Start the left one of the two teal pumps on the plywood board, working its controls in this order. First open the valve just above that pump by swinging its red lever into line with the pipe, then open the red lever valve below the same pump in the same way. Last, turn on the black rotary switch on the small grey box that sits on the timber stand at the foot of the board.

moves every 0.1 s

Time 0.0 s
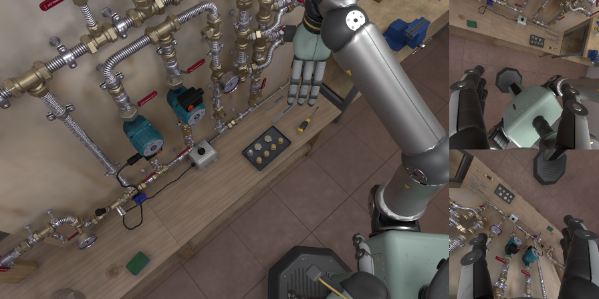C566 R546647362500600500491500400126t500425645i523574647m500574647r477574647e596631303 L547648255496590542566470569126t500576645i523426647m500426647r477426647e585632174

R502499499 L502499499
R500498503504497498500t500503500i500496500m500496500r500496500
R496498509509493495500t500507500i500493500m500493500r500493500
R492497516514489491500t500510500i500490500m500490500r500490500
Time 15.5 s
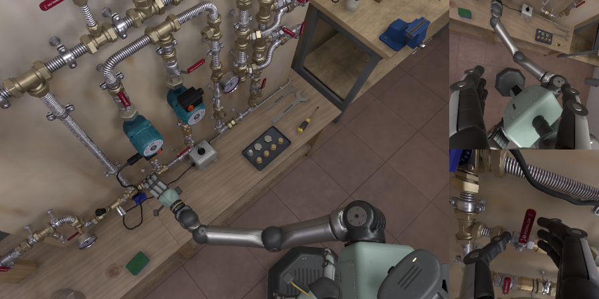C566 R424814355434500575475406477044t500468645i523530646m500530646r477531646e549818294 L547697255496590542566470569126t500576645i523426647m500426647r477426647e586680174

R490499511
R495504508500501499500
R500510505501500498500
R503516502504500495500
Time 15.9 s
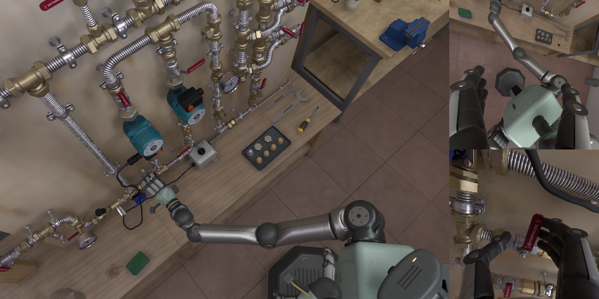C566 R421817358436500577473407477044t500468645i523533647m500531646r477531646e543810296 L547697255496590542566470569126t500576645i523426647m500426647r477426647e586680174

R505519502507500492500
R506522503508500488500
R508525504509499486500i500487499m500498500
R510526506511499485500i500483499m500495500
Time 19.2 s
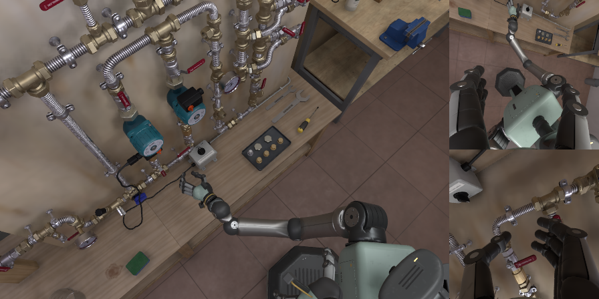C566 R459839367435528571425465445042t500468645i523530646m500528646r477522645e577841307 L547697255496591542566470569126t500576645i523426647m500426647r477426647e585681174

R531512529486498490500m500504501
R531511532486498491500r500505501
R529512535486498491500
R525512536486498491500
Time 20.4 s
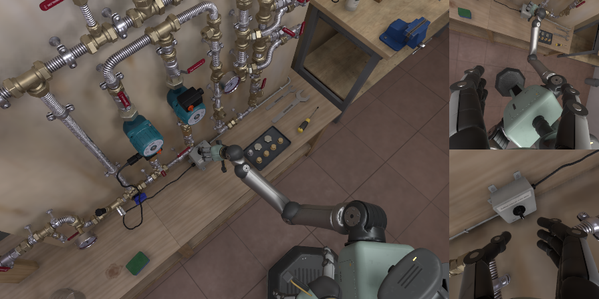C566 R481854404449577539417467455044t500468645i523530646m500530646r477530646e573836323 L547697256496591542566471569126t500576645i523426647m500426647r477426647e585680174

hold
R497503502
R488513509
R482520514
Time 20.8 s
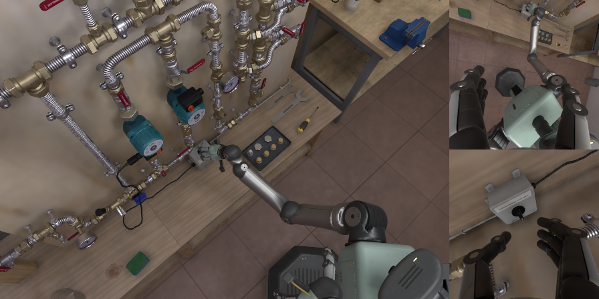C566 R477858406449577539417467455044t500468645i523530646m500530646r477530646e571835324 L547697255496590542566471569126t500576645i523426647m500426647r477426647e585680174

R482523514
R484524513501500500500
R486525512
R489522508
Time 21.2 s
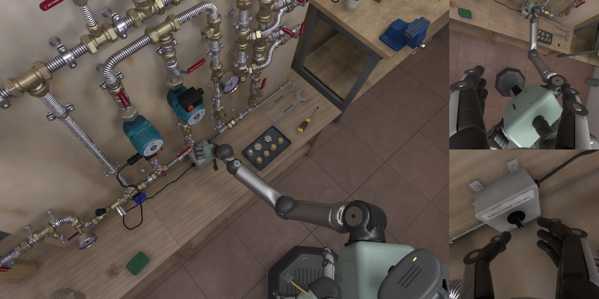C566 R470869412449577539417468455044t500468645i523530646m500530646r477530646e566830327 L547697256496590542566471569126t500576645i523426647m500426647r477426647e585680174

R494516503
R496508499
R495503495
R494499492
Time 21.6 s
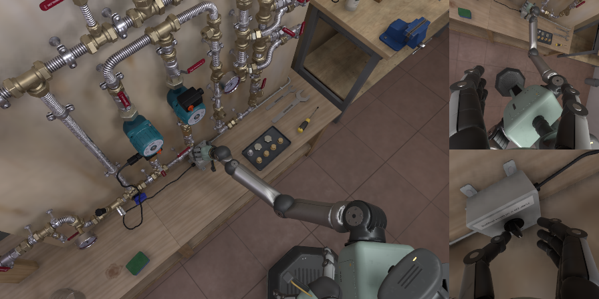C566 R467873412449576540417468455044t500468645i523530646m500530646r477530646e564828329 L547697256496590542566471569126t500576645i523426647m500426647r477426647e585680174

R494499490
R493499490
R492499489
R492500488
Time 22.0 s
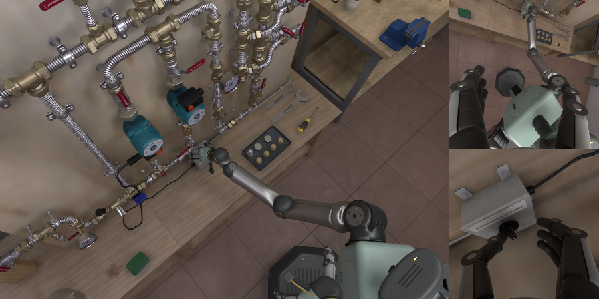C566 R465873410449576540416468456051t500462645i523530646m500530646r477530646e564828328 L548697256496591542567471569126t500576645i523426647m500426647r477426647e585680174

R491501489t500508499
R490501489t500511499
Rt500513499
Rt500514499
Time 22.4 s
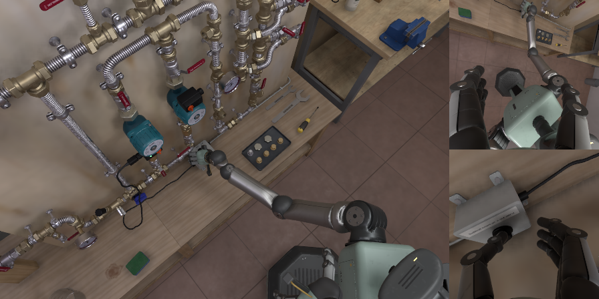C566 R463873407450577540416468456051t500462645i523530646m500530646r477530646e562827327 L547697255496590542566470569126t500576645i523426647m500426647r477426647e585680174

Rt500514498
R499499499t500515498
R501498499t500515498
R506496500t500514498
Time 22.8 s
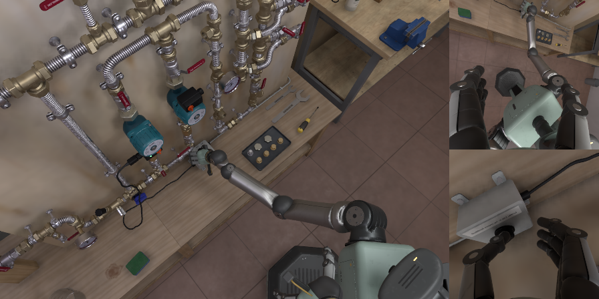C566 R464873407450577540416468456045t500467645i523530646m500530646r477530646e563827327 L547697256496591542566471569126t500576645i523426647m500426647r477426647e585680174

R511490498501499502500t500513498e506508492
R514481494503499504500e510514485
R518476487504500505500t500499500i500502500m500502500r500503500
R522473480506500507500t500488501i500506500m500506500r500506500
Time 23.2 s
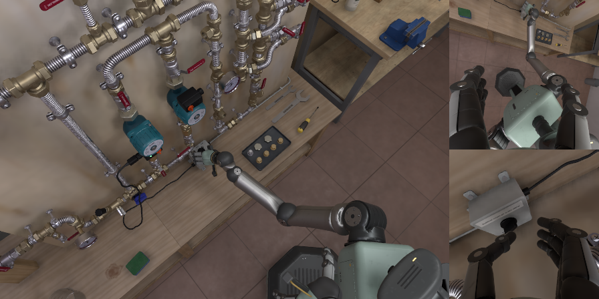C566 R470865404445572543418465454037t500476644i523531646m500531646r477531646e568833321 L547697255496591542566470569126t500576645i523426647m500426647r477426647e585680174

R525471475507500509500t500482501i500509500m500509500r500509500
R525473470507500509500t500481501i500511500m500511500r500511500
R524475467507500509500t500483500i500512500m500512500r500512500
R523479468507500508500t500485500i500512500m500512500r500513500e528515465
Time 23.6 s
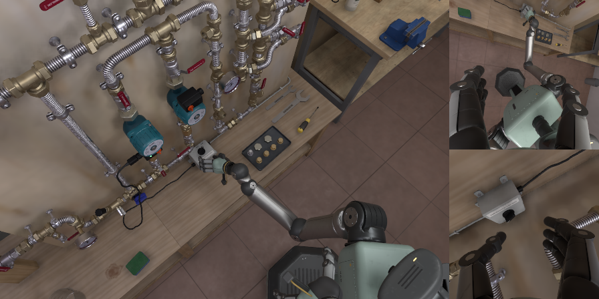C566 R480855393437561549423460451064t500459645i523541646m500541647r477541647e581843307 L547697256496591542566471569126t500576645i523426647m500426647r477426647e585680174

R518484474506500507500t500489500i500509500m500509500
R513489481m500506500
R508494489502500502500
R504497496
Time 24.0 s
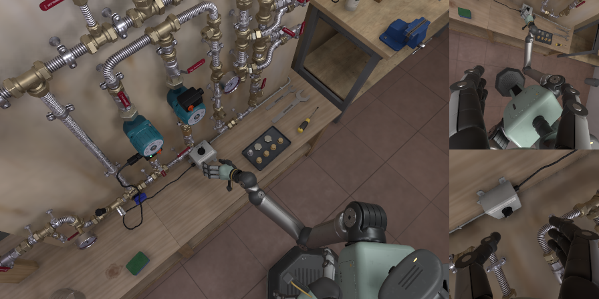C566 R486850385433553552426458448083t500449645i523550647m500550647r477550647e589846298 L547697255496590542566470569126t500576645i523426647m500426647r477426647e585680174

hold
hold
R500499499
hold
hold
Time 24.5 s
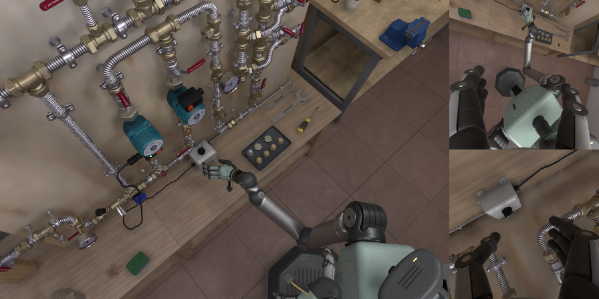C566 R486850385433553552426458448084t500449645i523550647m500550647r477550647e589847298 L547697255496590542566470569126t500576645i523426647m500426647r477426647e585680174

hold
hold
hold
hold
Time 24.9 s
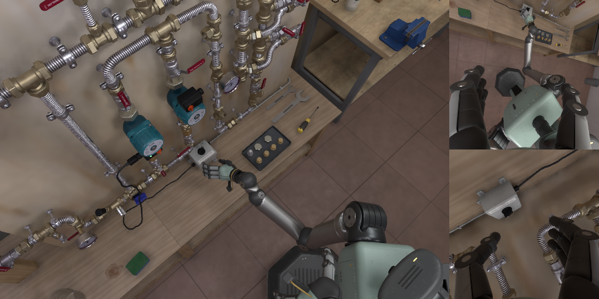C566 R486850385433553552426458448084t500449645i523550647m500550647r477550647e589847298 L547697255496590542566470569126t500576645i523426647m500426647r477426647e585680174

hold
hold
hold
hold
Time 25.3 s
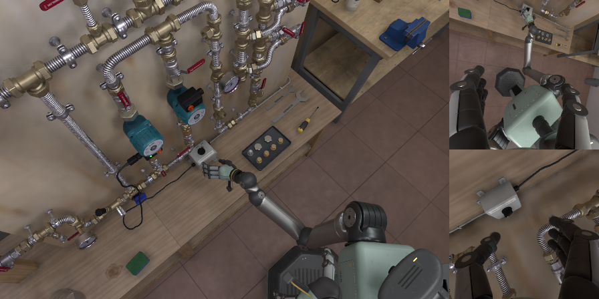C566 R486850385433553552426458448084t500449645i523550647m500550647r477550647e589847298 L547697255496590542566470569126t500576645i523426647m500426647r477426647e585680174

done
